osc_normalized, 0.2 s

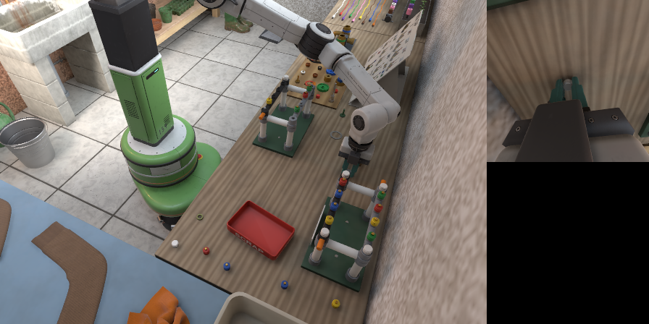R 910 -167 18, 0 0 -100, -100 0 0, 18. Base. Camera 895 -963 837, -29 61 -74, 90 43 1

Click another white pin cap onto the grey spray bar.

[-0.043, 0.004, 0.157, 0.000, 0.000, 0.000, 1.00, 0.000, 0.000, 0.000]
